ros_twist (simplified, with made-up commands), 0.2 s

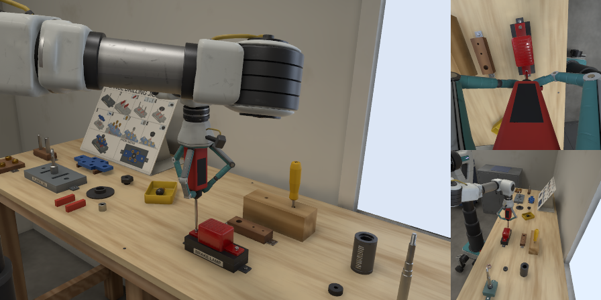R 460 -94 124, 0 0 -100, -90 43 0, 26, tips 0 -19 166, 18 10 166, -16 10 166. Base. Camera -68 -851 567, 60 74 -32, 78 -62 2

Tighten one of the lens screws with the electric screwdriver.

twist: {linear: {x: -0.003, y: 0.000, z: -0.015}, angular: {x: 0.00, y: 0.00, z: 0.00}}
gripper: {position: 0.012}
thumb: {thumb_x: 0.000, thumb_y: 0.000, thumb_z: 0.000}
index: {index_x: 0.000, index_y: 0.000, index_z: 0.000}
middle: {middle_x: 0.000, middle_y: 0.000, middle_z: 0.000}
cmd_vel: {linear: {x: 0.000, y: 0.000}, angular: {z: 0.00}}
